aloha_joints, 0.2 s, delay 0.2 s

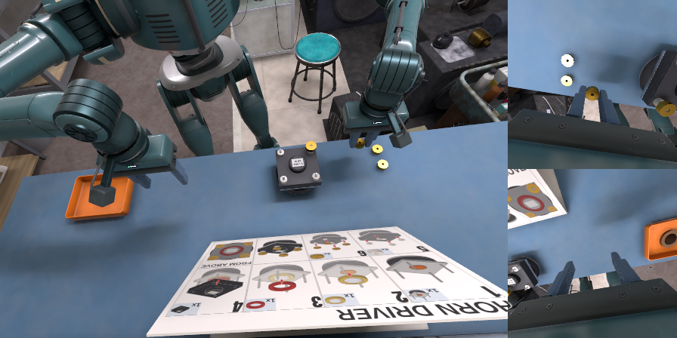R joints 103 47 -92 110 -80 94 -97, 426 -189 164, 0 -1 -100, -36 -93 1, 68. L joints 76 47 -74 95 81 -96 22, 491 244 67, 0 0 -100, -40 -92 0, 24. Torso joints 384. Base. Camera 705 -56 587, -45 8 -89, 41 90 -13
[1.322, 0.822, -1.300, 1.651, 1.411, -1.674, 0.385, 0.22, 1.797, 0.826, -1.614, 1.913, -1.393, 1.641, -1.688, 0.62, 0.384, 0.000, 0.000, 0.000]

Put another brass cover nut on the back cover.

[1.413, 0.595, -1.281, 1.602, 1.447, -1.783, 1.385, 0.14, 1.801, 0.825, -1.611, 1.911, -1.389, 1.645, -1.688, 0.62, 0.382, 0.000, 0.000, 0.000]
